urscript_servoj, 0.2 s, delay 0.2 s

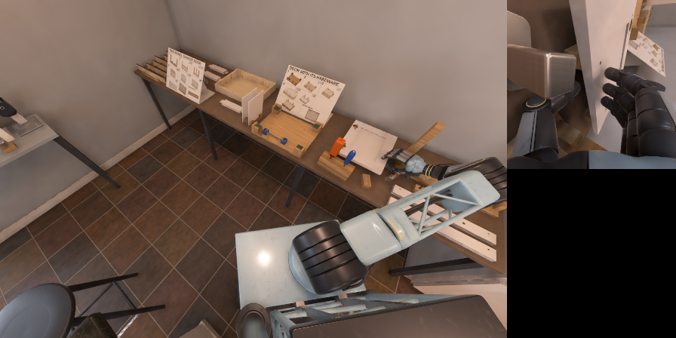R joints 77 79 13 56 -131 -71 50, 549 -697 51, 76 42 -49, 43 24 87, 40, tips 0 -33 176, 30 31 178, 0 31 178, -30 31 178. Torso joints 563. Base. Head -8 56. Camera 11 193 923, 56 -7 -83, -13 -99 0
servoj([1.3477, 1.3842, 0.2305, 0.9729, -2.2834, -1.2338, 0.8752])
rq_move(188)
set_thumb([0.000, -0.033, 0.176])
set_index([0.030, 0.031, 0.178])
set_middle([0.000, 0.031, 0.178])
set_ring([-0.030, 0.031, 0.178])
set_torso([0.563])
set_base([0.000, 0.000, 0.0000])
set_head([-0.1334, 0.9759])

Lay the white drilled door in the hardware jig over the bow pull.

servoj([1.3212, 1.3853, 0.2444, 0.9884, -2.2702, -1.1997, 0.8797])
set_thumb([0.000, -0.032, 0.176])
set_index([0.030, 0.030, 0.178])
set_middle([0.000, 0.030, 0.178])
set_ring([-0.030, 0.030, 0.178])
set_base([0.000, 0.000, -0.0003])
